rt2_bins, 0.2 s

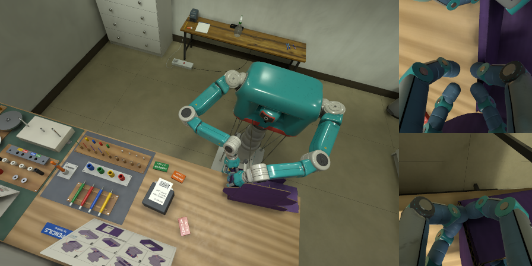R 448 -98 27, 18 26 -95, 55 77 32, 7, tips 0 -5 115, 8 0 117, 0 15 119, -14 0 120. L 542 -91 92, 6 -38 -92, -80 53 -27, 20, tips 0 16 122, 17 0 123, 0 -17 123, -17 0 123. Base. Camera 920 -202 1077, -51 -12 -85, -36 93 8

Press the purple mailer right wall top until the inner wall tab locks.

0 128 128 128 128 128 128 255 128 131 126 124 128 125 128 125 125 132 128 124 128 128 122 128 128 128 209 128 128 128 128 128 128 128 128 128 128 128 128 128 128 128
